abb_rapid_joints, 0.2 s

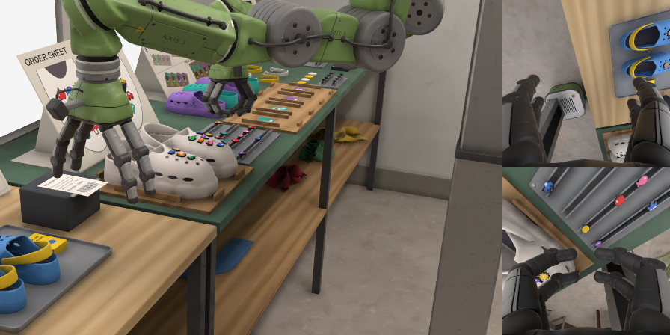R joints -2 -7 51 61 131 143 -102, 488 -153 103, -9 11 -99, -64 -76 -3, 20, tips 19 -18 130, 18 18 130, -18 18 130, -18 -18 130. L joints 50 15 69 23 128 138 -117, 414 593 227, 0 -1 -100, 97 -26 0, 126, tips 18 74 147, 18 -74 147, -18 -74 147, -18 74 147. Torso joints 788. Base. Camera -87 1448 626, 28 -89 -36, -95 -32 4
T_ROB_R: MoveAbsJ [-2.2,-6.7,51.4,61.2,130.7,143.0,-101.9], vmax, fine, tool0;
T_ROB_R: g_MoveTo 20.3;
T_ROB_R: Set_thumb [18.6,-18.4,130.3];
T_ROB_R: Set_index [18.4,18.0,130.5];
T_ROB_R: Set_middle [-18.4,18.1,130.1];
T_ROB_R: Set_ring [-18.4,-17.8,130.3];
T_ROB_L: MoveAbsJ [50.1,15.2,69.3,23.2,128.0,137.7,-117.5], vmax, fine, tool0;
T_ROB_L: g_MoveTo 126.1;
T_ROB_L: Set_thumb [18.4,74.0,146.6];
T_ROB_L: Set_index [18.4,-74.1,146.5];
T_ROB_L: Set_middle [-18.4,-74.1,146.5];
T_ROB_L: Set_ring [-18.4,74.1,146.5];
Set_torso [787.8];
Set_base [0.0,0.0,0.0];

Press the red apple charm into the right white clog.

T_ROB_R: MoveAbsJ [3.2,-4.9,47.4,59.6,133.0,138.1,-103.8], vmax, fine, tool0;
T_ROB_R: g_MoveTo 19.9;
T_ROB_R: Set_thumb [18.6,-18.3,130.3];
T_ROB_R: Set_index [18.4,18.1,130.6];
T_ROB_R: Set_middle [-18.4,18.2,130.1];
T_ROB_R: Set_ring [-18.4,-17.5,130.4];
Set_base [-0.1,-0.1,0.0];
